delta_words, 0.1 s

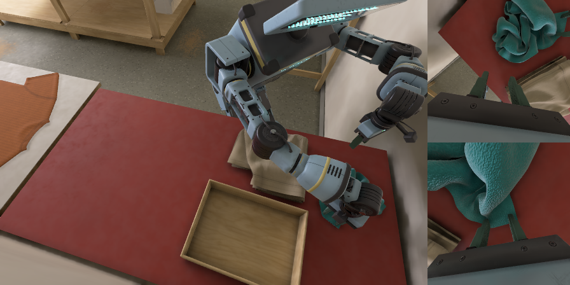R 423 815 190, 1 100 0, 67 0 -74, 40. L 514 667 412, 0 100 0, -90 0 -43, 44. Base. Camera 833, 0 85 53, 100 0 0

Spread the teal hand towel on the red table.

R down 5 B500500500
